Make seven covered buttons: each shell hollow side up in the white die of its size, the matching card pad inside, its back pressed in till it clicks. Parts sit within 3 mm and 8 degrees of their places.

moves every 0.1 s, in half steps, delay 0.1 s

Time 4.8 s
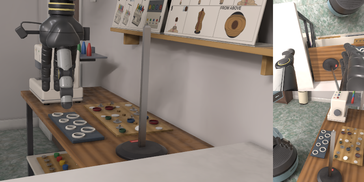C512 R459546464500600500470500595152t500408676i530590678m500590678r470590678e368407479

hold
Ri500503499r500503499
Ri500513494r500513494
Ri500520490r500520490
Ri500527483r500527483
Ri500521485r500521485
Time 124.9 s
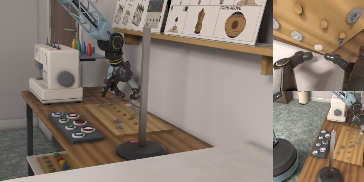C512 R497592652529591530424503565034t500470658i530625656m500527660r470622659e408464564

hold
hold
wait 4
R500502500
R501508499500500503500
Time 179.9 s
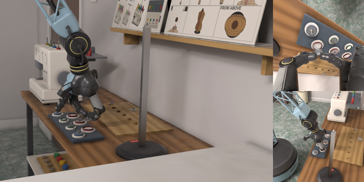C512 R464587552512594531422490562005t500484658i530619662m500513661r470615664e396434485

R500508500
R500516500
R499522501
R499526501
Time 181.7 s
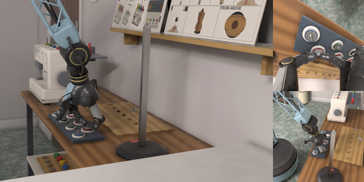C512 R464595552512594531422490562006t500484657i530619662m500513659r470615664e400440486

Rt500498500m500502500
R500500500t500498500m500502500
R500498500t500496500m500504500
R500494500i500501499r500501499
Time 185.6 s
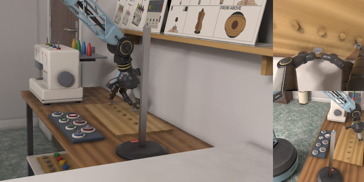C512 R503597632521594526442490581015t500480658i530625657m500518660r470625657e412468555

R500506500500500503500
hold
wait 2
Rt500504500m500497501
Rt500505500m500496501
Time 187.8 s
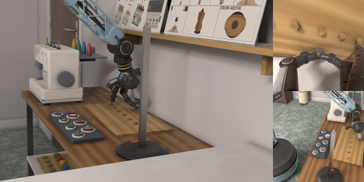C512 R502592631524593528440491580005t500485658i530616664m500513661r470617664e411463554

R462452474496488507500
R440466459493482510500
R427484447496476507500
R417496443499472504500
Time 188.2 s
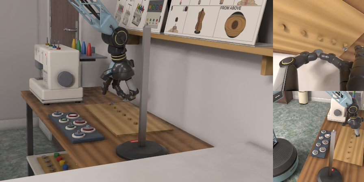C512 R489586621516595528429491570005t500485658i530616664m500513661r470617664e409451544

R414502441499470504500
R414502441500470503500
R414502441500468503500
R415500439500468503500
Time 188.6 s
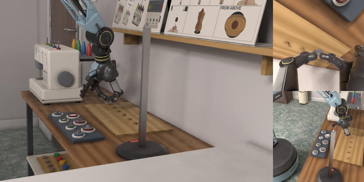C512 R472586610510595530417491555005t500485658i530616664m500513661r470617664e407442528

R414502441500470503500
R418502445503474503500
R422502446503478503500
R434502454501482501500e486480453
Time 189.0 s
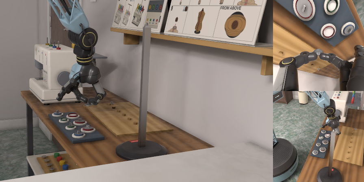C512 R453587596503595533407491536005t500485658i530616664m500513661r470617664e404437514

R446500462501488501500e487482467
R459502474500494503500e490490475
R475502480e494496483
R485500492e497498492
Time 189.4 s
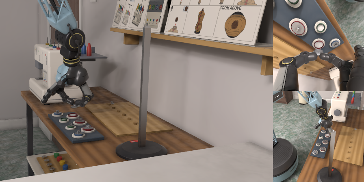C512 R446587591501594533406490532005t500485658i530616664m500513661r470617664e401433508

Re501500496
hold
hold
R501500499500498500500
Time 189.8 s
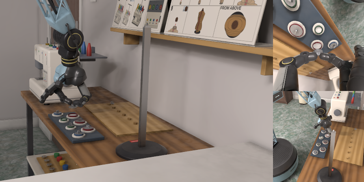C512 R445587591501594533406490532005t500485658i530616664m500513661r470617664e401433508

hold
hold
hold
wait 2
R500504500
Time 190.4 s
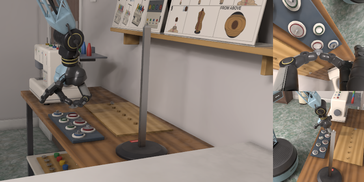C512 R445587591501594533406490531005t500485658i530616664m500513661r470617664e401434507

R499508501
R499516501
R500522500
R500526500
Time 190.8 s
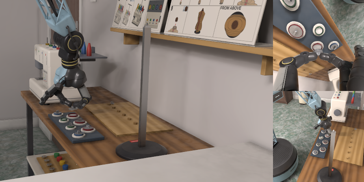C512 R445590591500595533406490531005t500485658i530616664m500513661r470617664e403436508

R499524501
R499518501
R500512500
R499510499
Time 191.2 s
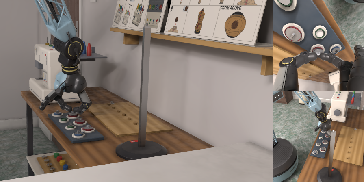C512 R445595591501594533406490531005t500485658i530616664m500513661r470617664e405439509

R497508500
R497510500
R499514501
hold
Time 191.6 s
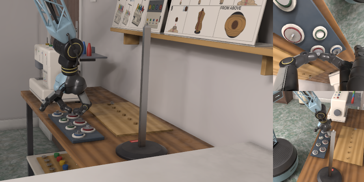C512 R445595591501594533406490531005t500485658i530616664m500513660r470617664e405439510

hold
R499506499t500501500m500497499r500502498
R499504499t500501500m500499500r500501499
R497502500t500499500m500501500r500501500
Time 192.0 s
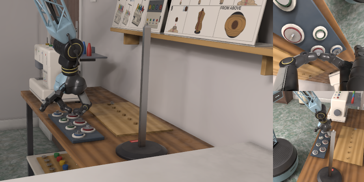C512 R445595591501594533406490531005t500485658i530616664m500513660r470615665e405439510

hold
R497500500t500498500
Rt500498500m500502500r500501500
R500498500t500497500m500503500r500501500
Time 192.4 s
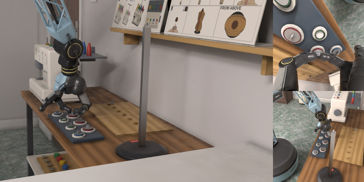C512 R445595591501594533406490531008t500483658i530616664m500514660r470617664e405439510

R500496500m500502500r500499501
R500488500i500504497r500503497
R503480503500502500500i500506495m500501500r500506495
R512472514499508501500i500507494
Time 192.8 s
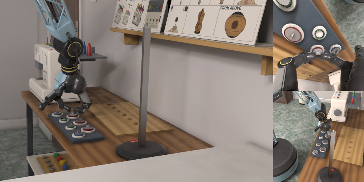C512 R445592592501594533406490533012t500481657i530620661m500516660r470619662e404437509

R527470527497518503500i500505496
R540480545496530504500i500504497r500504496
R552492558495542506500
R557500562492548506500r500503497
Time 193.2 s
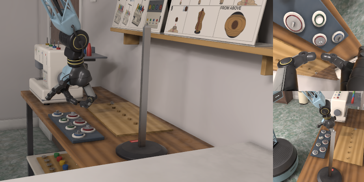C512 R455589602505596529418487556013t500481657i530625657m500517660r470621661e403435521

R554502562493552505500r500503497e492500619
R551504563494554503500e486502620
R551504568496552502500e485510618
R551506578496550502500r500503497
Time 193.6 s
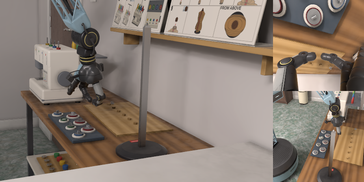C512 R466589616511597523446487583013t500481657i530625657m500517660r470620661e401437545

R548506590497546500500
R542506600499528499500r500503497
R535506604r500503497
R529508602r500503497
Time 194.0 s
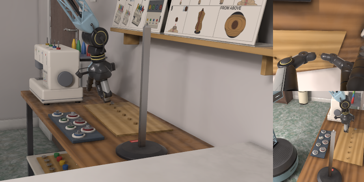C512 R474590635514597520461487591013t500481657i530625657m500517660r470618663e399446566

R523506597r500503497
R517504583500500497500r500503497
R514504564
R511502542r500505496
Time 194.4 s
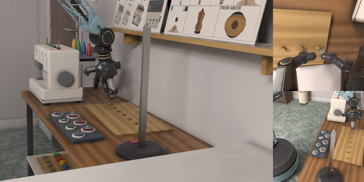C512 R478591654515597519461488591013t500481657i530625657m500517660r470616665e399456578

R505502524r500506495
R502500513
Rr500505496
Rr500505496
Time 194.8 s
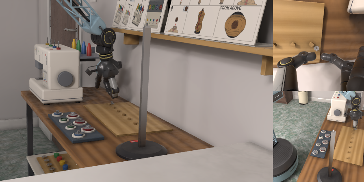C512 R478592657515597520461488591013t500481657i530625657m500517660r470621661e398458580

Rr500505496
Rr500503497
hold
hold
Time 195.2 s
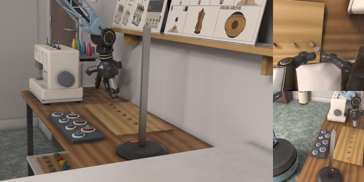C512 R478592657515597520461488591013t500481657i530625657m500517660r470624657e399458580

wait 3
R501502499
R501508499499502501500
R501516501499506504500
R501522501497510506500
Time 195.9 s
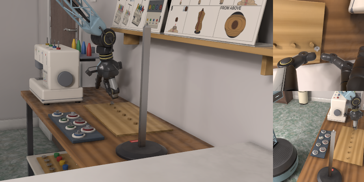C512 R479594657514597519463487592013t500481657i530625657m500517660r470625657e399460580

R504524501497508506500
R503524500499506504500
R503520500
R503510500
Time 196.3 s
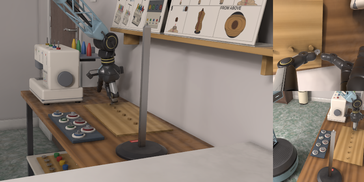C512 R479599657512598517468488594013t500481657i530625657m500517660r470625657e400466582

R500504500500500500500
hold
R500500500
hold
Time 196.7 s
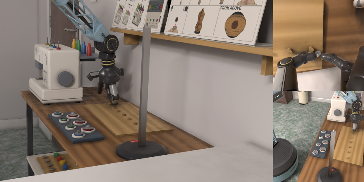C512 R479599657512598517468488594013t500481657i530625657m500517660r470625657e400466582

hold
hold
R500502500t500499501
hold
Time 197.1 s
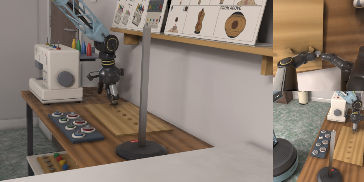C512 R479599657512598517468488594013t500481657i530625657m500517660r470625657e400466582

hold
Rt500503501m500497501
Rt500504501m500496501
Rm500495500
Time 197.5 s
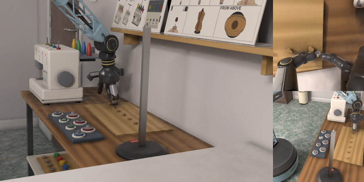C512 R479599657512598517468488594008t500483658i530625657m500515661r470625657e400467582

Rt500504500m500494499
Rt500503500m500494499
Rt500503500m500499500
Rt500499500m500499500
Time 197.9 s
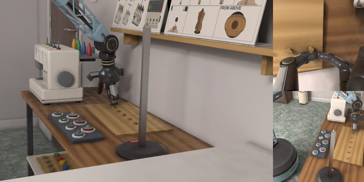C512 R479599657512598517468488594001t500486658i530625657m500511660r470625657e400467582

Rt500499500i500497503m500498499r500497503
Ri500496504r500494505
Rt500501500m500497499
Ri500497502
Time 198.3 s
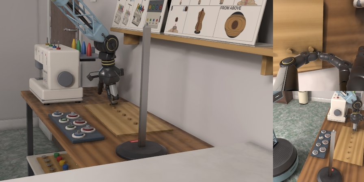C512 R479599657512598517468488594001t500486657i530622660m500510660r470619661e400467582

Rm500498499r500497502
Ri500498502r500497502
R500498500i500496503
R500488500
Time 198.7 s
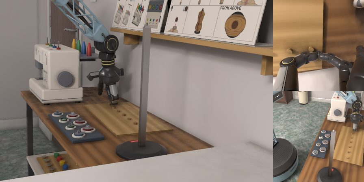C512 R479599657512598517468488594001t500486658i530619662m500510660r470616664e400466582

R500472497501500496500i500498501
R497454494504500493500i500499500
R489446476
R480450447499500504500
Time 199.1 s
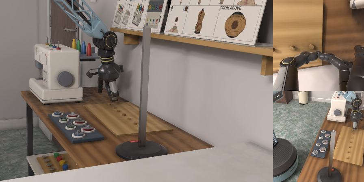C512 R479592656515597519468487594001t500486658i530615664m500510660r470616664e398457580

R473466419495500509500
R466486404
R461500397
R459502396500496503500
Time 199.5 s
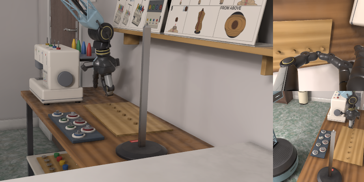C512 R472587636512598517468488594001t500486658i530615664m500510660r470616664e397443568

R459502396500488503500
R455502397499476501500
R453500400499468501500
R447500403499462501500
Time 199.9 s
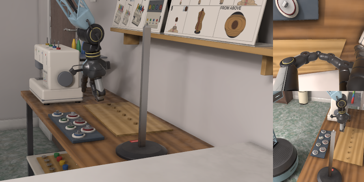C512 R463587616510598518456488589001t500486658i530615664m500510660r470616664e398433550

R444502404499460501500
R442502407500458503500e501478409
R443502411500460503500
R446502413501466501500
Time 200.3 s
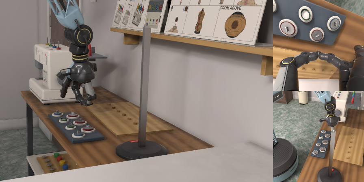C512 R450588593503598520429489570001t500486658i530615664m500510660r470616664e398428531

R451502423501472501500
R459502438501480501500
R472502456500490503500
R483502471500496503500
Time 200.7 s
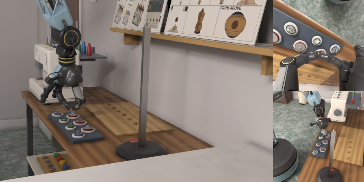C512 R441588580501598521419488558001t500486658i530615664m500510660r470616664e396425518

R489502485
R495500493
hold
hold
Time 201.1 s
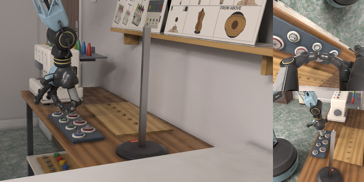C512 R439588577499598521419487557001t500486658i530615664m500510660r470616664e396425516

hold
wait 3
R500504500
R500508500
R500514500
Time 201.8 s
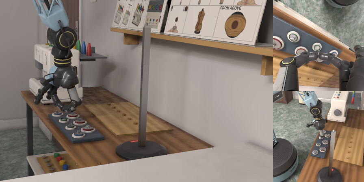C512 R439589577499598521419487557001t500486658i530615664m500510660r470616664e396425516

R500520500
R499524501
R499524501
R499518499499500499500
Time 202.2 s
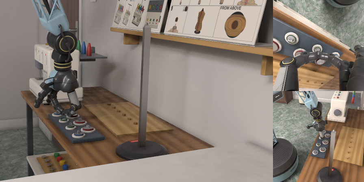C512 R439594577499598521419487557001t500486658i530615664m500510660r470616664e399429517

R499510499
R499504501
hold
hold
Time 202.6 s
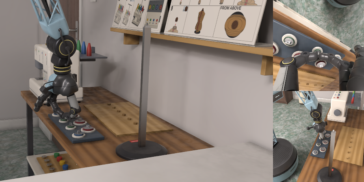C512 R439596577500598520419488557001t500486658i530615664m500510660r470616664e399429519

hold
Rt500500499m500499500
Rt500499500m500499500
Rm500501500
Rt500499500
